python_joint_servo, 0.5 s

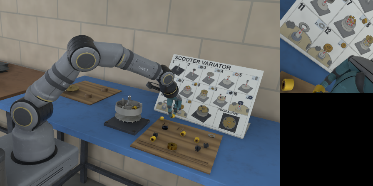R joints 73 33 37 85 -8 33 -20, 481 -348 52, 0 0 -100, 93 -36 0, 3, tips 13 28 104, 13 50 105, 5 37 57. Torso joints 444. Base. Camera -437 -614 456, 86 40 -32, 45 -89 9
arm.servo_j([1.268, 0.570, 0.654, 1.487, -0.139, 0.577, -0.344])
arm.gripper.move(0.003)
arm.move_thumb(0.013, 0.028, 0.104)
arm.move_index(0.013, 0.050, 0.105)
arm.move_middle(0.005, 0.037, 0.057)
torso.move(0.444)
base.move(0.000, 0.000, 0.000)

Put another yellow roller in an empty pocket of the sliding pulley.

arm.servo_j([1.118, 0.019, 0.542, 1.870, -0.215, 0.625, 0.327])
arm.gripper.move(0.000)
arm.move_thumb(0.014, 0.038, 0.101)
arm.move_index(0.014, 0.041, 0.102)
arm.move_middle(0.006, 0.037, 0.053)
